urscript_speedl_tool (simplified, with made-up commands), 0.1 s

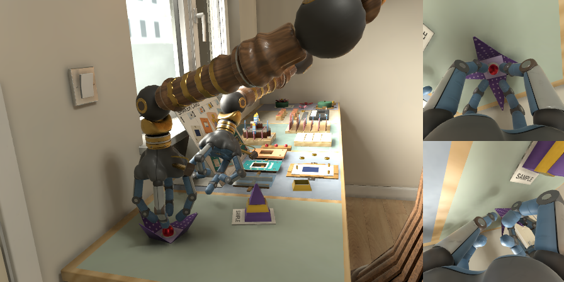R -34 390 977, -32 79 -53, -42 -62 -67, 15, tips 0 0 179, 34 0 132, 0 34 132, -34 0 132. L -138 390 814, 0 100 1, -4 1 -100, 42, tips 0 31 179, 30 0 178, 0 -30 178, -32 0 178. Base. Camera 444, -2 25 97, 100 7 0

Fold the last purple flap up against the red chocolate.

right: speedl(in_tool([0.000, 0.014, 0.039, 0.06, 0.00, -0.01]), a=5)
right: rq_move(235)
right: set_thumb([0.000, 0.000, 0.000])
right: set_index([0.000, 0.000, 0.000])
right: set_middle([0.000, 0.000, 0.000])
right: set_ring([0.000, 0.000, 0.000])
left: speedl(in_tool([-0.004, 0.001, 0.007, 0.10, 0.11, -0.74]), a=5)
left: rq_move(206)
left: set_thumb([0.000, 0.000, 0.000])
left: set_index([0.000, 0.000, 0.000])
left: set_middle([0.000, 0.000, 0.000])
left: set_ring([0.000, 0.000, 0.000])
set_base([0.000, 0.000, 0.00])
